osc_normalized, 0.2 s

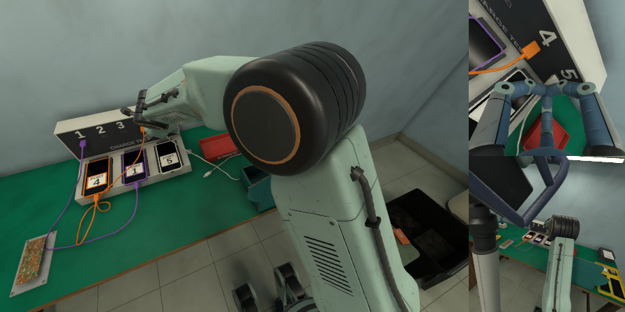R 644 215 127, 70 3 -72, 34 -89 30, 0, tips 0 -9 133, 5 3 131, -8 5 133. Base. Camera 64 180 558, 62 -26 -74, -39 -92 0

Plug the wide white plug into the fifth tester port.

[0.016, -0.001, -0.002, 0.002, -0.030, 0.016, 1.00, 0.000, 0.000, 0.000, 0.000, 0.000, 0.000, 0.000, 0.000, 0.000, 0.000, 0.000, 0.000]
